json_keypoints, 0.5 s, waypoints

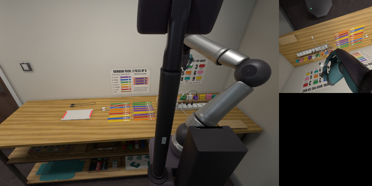R 472 -101 540, 64 -65 -41, -13 44 -89, 2, tips 18 35 106, 18 59 108, 7 45 63, -10 43 56, -22 42 51. Base. Camera -360 231 823, 85 0 -52, 0 -100 0
{"arm": {"points": [395.7, -23.1, 589.7, 473.4, -106.1, 549.9, 470.6, -96.7, 530.7], "thumb": [18.1, 35.1, 106.1], "index": [18.1, 58.5, 108.5], "middle": [6.7, 44.6, 62.7], "ring": [-10.0, 43.1, 55.8], "little": [-22.0, 42.0, 51.1]}, "base": [0.0, 0.0, 0.000]}

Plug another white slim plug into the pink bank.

{"arm": {"points": [396.5, -24.3, 589.5, 474.2, -106.8, 548.9, 471.6, -98.1, 531.0], "thumb": [19.7, 51.7, 95.3], "index": [22.7, 40.6, 95.6], "ring": [-10.1, 43.3, 55.6], "little": [-21.6, 42.1, 51.2]}, "base": [10.4, -151.3, -0.001]}
